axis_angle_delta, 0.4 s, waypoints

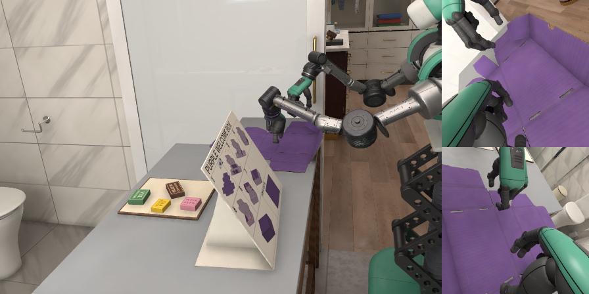R 533 -110 116, -8 -8 -99, 78 62 -11, 50, tips 15 16 124, 23 81 125, 6 81 125, -10 40 66, -22 39 60. L 590 75 55, 5 4 -100, 3 100 4, 31, tips 16 -15 108, 16 -79 110, 6 -44 74, -10 -40 66, -21 -39 60. Base. Camera 299 1531 645, 32 -87 -38, -95 -31 -8

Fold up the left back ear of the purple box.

right position: -1.0 1.6 -0.3; rotation: -0.03 0.07 1.00 17.3; gripper: 4.4; thumb: 0.0 0.4 0.0; index: 0.0 -0.7 0.0; middle: 0.0 -0.6 0.0; ring: 0.0 0.0 0.0; little: 0.1 0.0 -0.1
left position: 2.1 1.4 0.3; rotation: -0.23 0.04 0.97 14.2; gripper: 1.4; thumb: 0.1 -1.4 -0.4; index: 0.2 1.4 -0.6; middle: 0.0 0.0 -0.4; ring: 0.0 0.0 -0.4; little: 0.0 0.0 -0.3
base: 0.1 0.0 0.0
